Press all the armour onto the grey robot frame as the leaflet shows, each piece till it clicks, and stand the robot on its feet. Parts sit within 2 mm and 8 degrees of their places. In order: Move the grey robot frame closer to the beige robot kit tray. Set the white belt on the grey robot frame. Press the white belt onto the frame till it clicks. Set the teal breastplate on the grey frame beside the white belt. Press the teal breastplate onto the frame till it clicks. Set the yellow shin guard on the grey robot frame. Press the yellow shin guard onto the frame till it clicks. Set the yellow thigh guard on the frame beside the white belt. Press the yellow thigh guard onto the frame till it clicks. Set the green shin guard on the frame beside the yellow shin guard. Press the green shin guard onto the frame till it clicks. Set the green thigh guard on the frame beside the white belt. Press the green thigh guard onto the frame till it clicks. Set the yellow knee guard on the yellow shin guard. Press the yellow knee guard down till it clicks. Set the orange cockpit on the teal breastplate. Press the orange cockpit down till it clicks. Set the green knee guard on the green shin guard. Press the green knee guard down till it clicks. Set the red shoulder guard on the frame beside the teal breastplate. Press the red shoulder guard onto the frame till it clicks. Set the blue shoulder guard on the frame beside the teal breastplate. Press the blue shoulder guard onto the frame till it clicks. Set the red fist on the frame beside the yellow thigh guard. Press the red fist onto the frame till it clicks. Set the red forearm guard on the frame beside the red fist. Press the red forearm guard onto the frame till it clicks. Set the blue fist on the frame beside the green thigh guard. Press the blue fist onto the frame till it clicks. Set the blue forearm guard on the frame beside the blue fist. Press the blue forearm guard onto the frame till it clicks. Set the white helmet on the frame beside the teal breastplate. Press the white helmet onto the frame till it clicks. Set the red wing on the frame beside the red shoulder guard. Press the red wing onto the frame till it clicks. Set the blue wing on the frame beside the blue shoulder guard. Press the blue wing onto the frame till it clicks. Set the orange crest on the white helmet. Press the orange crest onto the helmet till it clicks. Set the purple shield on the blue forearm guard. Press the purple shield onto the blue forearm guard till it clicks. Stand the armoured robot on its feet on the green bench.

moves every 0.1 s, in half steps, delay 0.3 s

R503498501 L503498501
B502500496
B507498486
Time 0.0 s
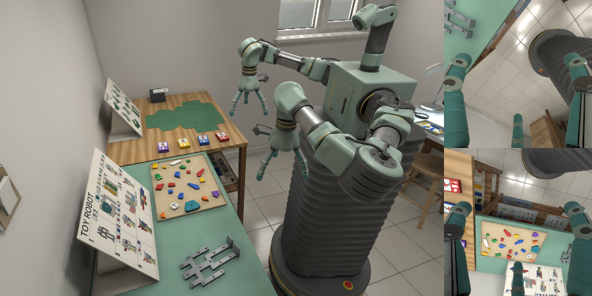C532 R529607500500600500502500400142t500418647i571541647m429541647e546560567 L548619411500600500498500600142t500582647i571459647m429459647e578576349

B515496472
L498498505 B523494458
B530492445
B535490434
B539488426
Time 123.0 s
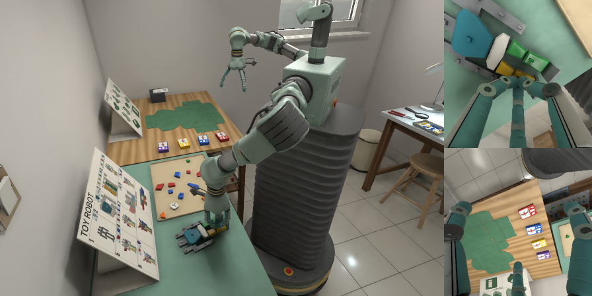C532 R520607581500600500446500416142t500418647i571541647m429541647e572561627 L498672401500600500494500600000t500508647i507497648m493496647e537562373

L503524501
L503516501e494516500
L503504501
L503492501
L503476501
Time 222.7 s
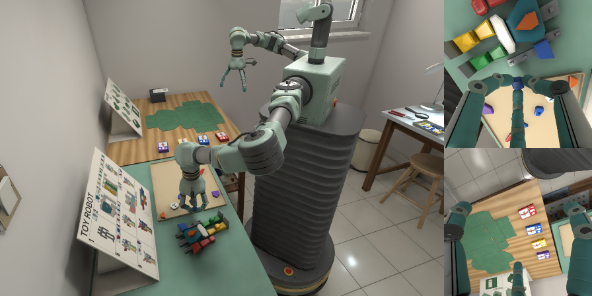C532 R521607581500600500446500416142t500418647i571541647m429541647e572561627 L477668414500600501423501436017t500516647i515492646m486491646e527580375

hold
hold
hold
hold
L502500499502502499500
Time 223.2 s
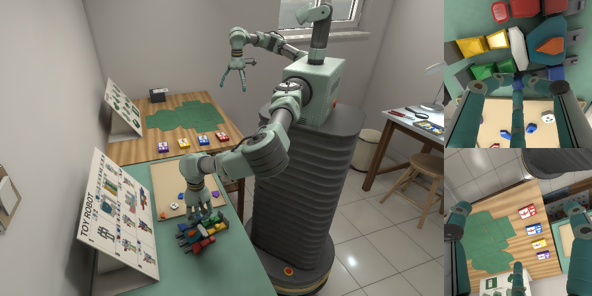C532 R520607581500600500446500416142t500418647i571541647m429541647e572561627 L480675411501600501436501423017t500516647i515492646m486491646e530581374

L500504500
L500506500
L501506502502502499500
L503506501
L503506501
hold
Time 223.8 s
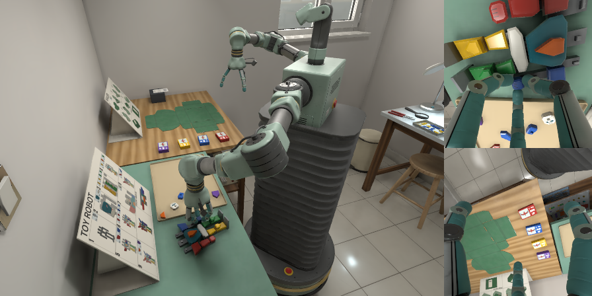C532 R520607581500600500446500416142t500418647i571541647m429541647e572561627 L480676411501600502436502424017t500516647i515492646m486491646e529581374

hold
hold
hold
Lt500498500i497502499m503501499
Lt500501500i500501500m501500500
Lt500502500i501499500m499499500
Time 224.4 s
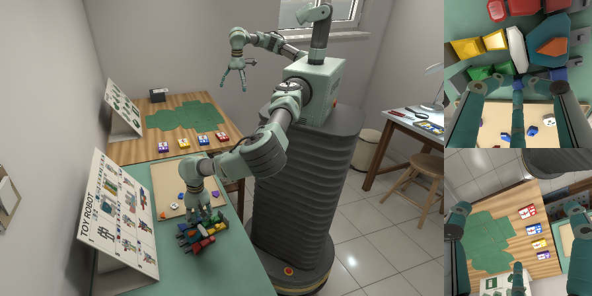C532 R520607581500600500445500416142t500418647i571541647m429541647e572561627 L480677411501600503435503424017t500516647i514491646m485491646e528581375

Lt500503500i503499500m498498500
hold
Lt500501500
Li502499500m500500499
Lm500501500
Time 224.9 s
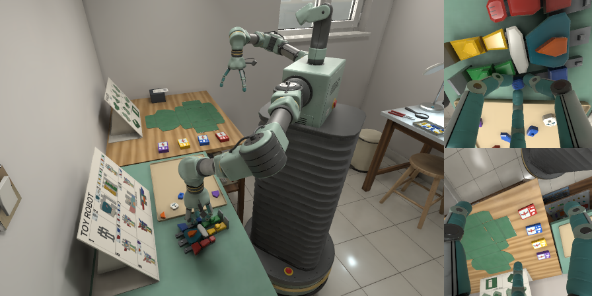C532 R520607581500600500445500416142t500418647i571541647m429541647e572561627 L480677411501600502435503424021t500519647i515491646m484490647e528581375

L503494501i503499501
L503490501
L503482501
L502478499
L502478499t500501500i500501500
L503484501
L503490501i499501500
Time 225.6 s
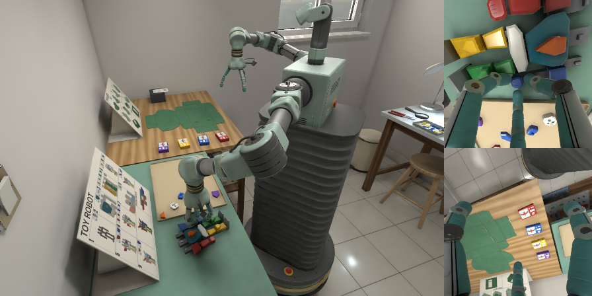C532 R520607581500600500446500416142t500418647i571541647m429541647e572561627 L480677411501600503435503424023t500519647i518489647m483490647e529581374

Li499500500
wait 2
Lt500494500i495503500m504503500
L504496500498500501500
Lt500494500i495503500m505503500
L504498500t500494500i495503500m505502500
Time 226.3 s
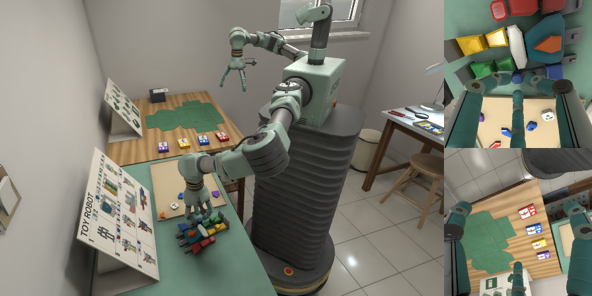C532 R520607581500600500445500416142t500418647i571541647m429541647e572561627 L480674411501600502435503424023t500520647i517490647m483490647e530581374

L504498500498500501500t500494500i495503500m505502500
L504498500496500501500t500494500i495503500m505503500
L504498500t500494499i495503499m505503499
Lt500495499i495503499m505503499
L503502501499500503500t500496498i496502498m504502498
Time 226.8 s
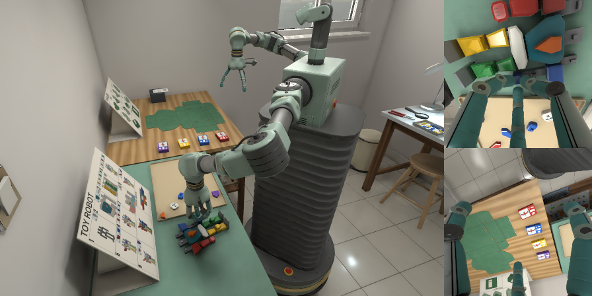C532 R520607581500600500446500416142t500418647i571541647m429541647e572561627 L480674411501600502435502424010t500512647i512493647m489494647e530581374

L503508501t500495498i495503497m505503497
L503514501i495503497
L503518501
L503522501t500493497i492505496m508505496
L503524501
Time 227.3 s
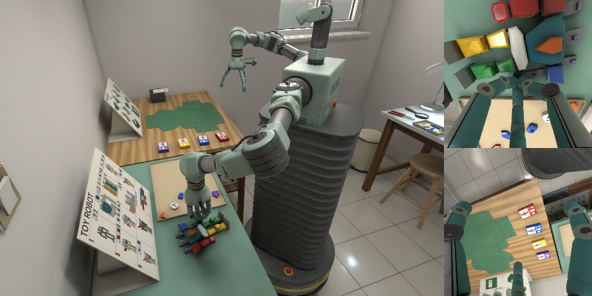C532 R520607581500600500446500416142t500418647i571541647m429541647e572561627 L480675411500600500435500424000t500507647i507496647m493496647e530581374

L504524500
L504524499m507505496
L504516499
L504504499
L504490499
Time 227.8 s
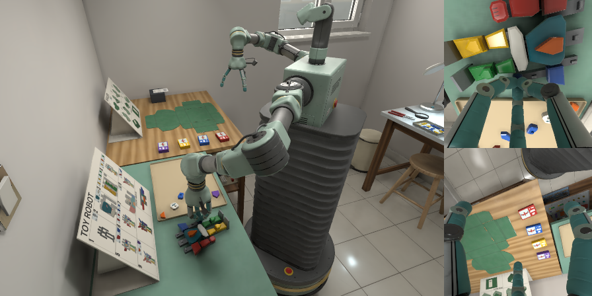C532 R521607582500600500446500416142t500418647i571541647m429541647e572561627 L480675411499600500435499424000t500506647i507496646m494496646e529581374

L504476499e514500497
L504456499e520498492
L504440500t500493496i492506495m508505495e522496491
L507448502t500492495i491506494m509506494e516498496
Lt500491495i489507493m510507493e506498498
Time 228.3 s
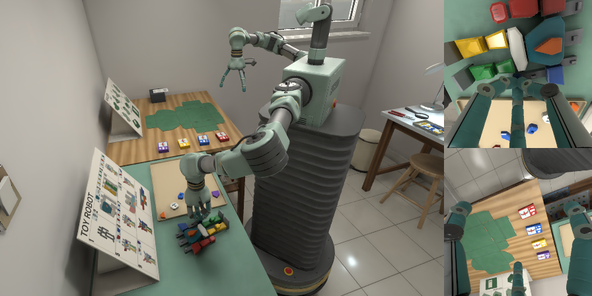C532 R520607581501600500445500416142t500418647i571541647m429541647e572561627 L480674411500600500435500424000t500506647i506496647m493496647e529580374

Li488507493m511507493
Lt500490494i488508492m512508492
Lt500489494i487509491m513508492
Lt500495498i494504497m506504497
L498492507498498501500t500497498i496503497m504503497
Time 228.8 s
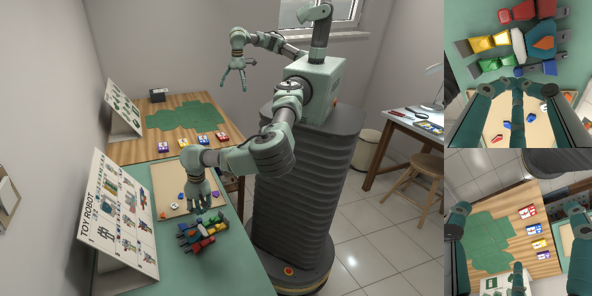C532 R521607581500600500445500416142t500418647i571541647m429541647e572561627 L480667411500600500435500424000t500506647i506496647m494496646e533580373

L490482519496494501500t500507499i504498499m496498499
L475478540491486506500t500516500i513493500m488493500
L460478563485474510500t500517500i515491501m485491501
L447484583478460515500t500514500i513493501
L439490597471450518500t500506500i507497500m493496500
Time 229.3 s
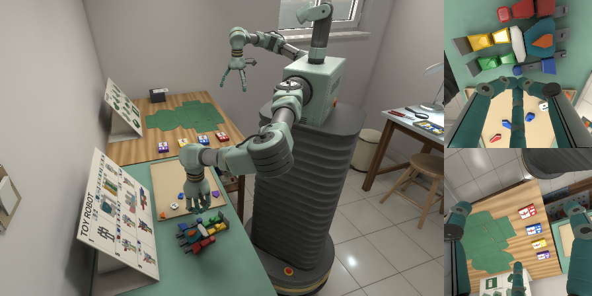C532 R521607581500600500446500416142t500418647i571541647m429541647e572561627 L479666412499600499436499423002t500509646i508495646m492495646e532580373

L435496603467444519500i502499500
L432502606463442516500
L436512600463444515500
L441524592466446511500e357518644
L456534573471458509500e391520627
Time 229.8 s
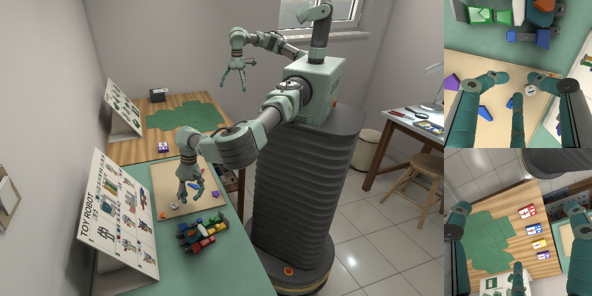C532 R520607581500600500445500416142t500418647i571541647m429541647e572561627 L469664426493598484457482411034t500525646i521488647m479487646e513581382

L471538548481472505500
L486530525
hold
hold
L503500501
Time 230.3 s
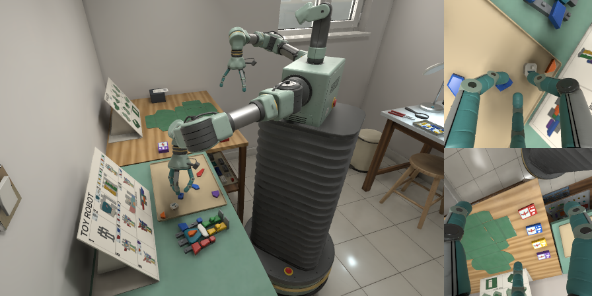C532 R520607582500600500445500416142t500418647i571541647m429541647e572561627 L458670442496592460491460409034t500525647i521488647m478487646e487585406

hold
hold
hold
L502508499
L502520499
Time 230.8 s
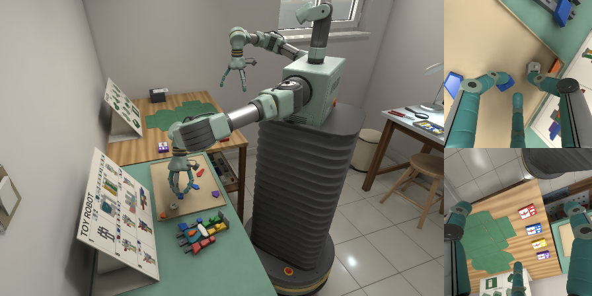C532 R520607581500600500446500416142t500418647i571541647m429541647e572561627 L457672443496591459492459409034t500525647i521488647m478487646e486587409

L502530499
L503532501
L503526501
L503518501
L503510501
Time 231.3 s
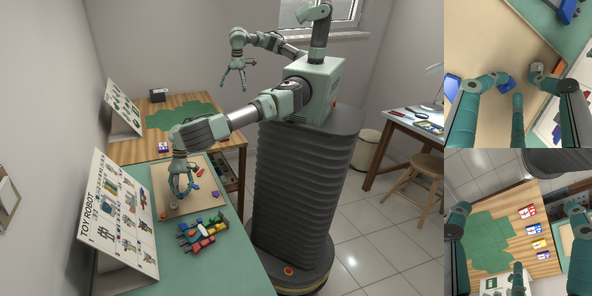C532 R520607581500600500445500416142t500418647i571541647m429541647e572561627 L457675443496591459492459409034t500525647i521488647m478487646e485588410

hold
Lm500500501
hold
hold
Lt500495500i495501500m504501500
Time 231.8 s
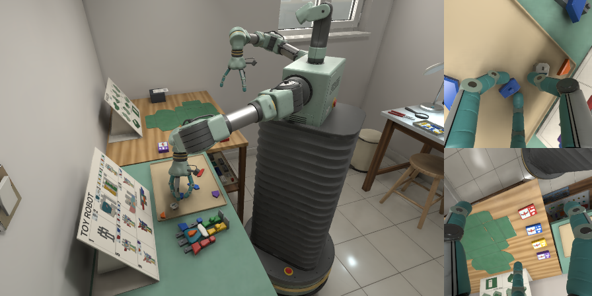C532 R521607581500600500445500416142t500418647i571541647m429541647e572561627 L457678443496591459492459409033t500525647i521489646m478488646e485590411

hold
Lt500495500m504501500
Lt500496500i496501500m504501500
Lt500498499i497500499m502500499
Lt500497498i494502497m505502498
hold
Lt500497499i494502498m506502498
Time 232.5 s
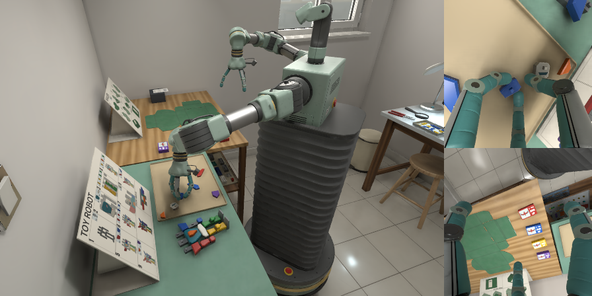C532 R520607581500600500445500416142t500418647i571541647m429541647e572561627 L457679443496591460491459409024t500519647i518491647m481490646e485590411

hold
hold
hold
hold
hold
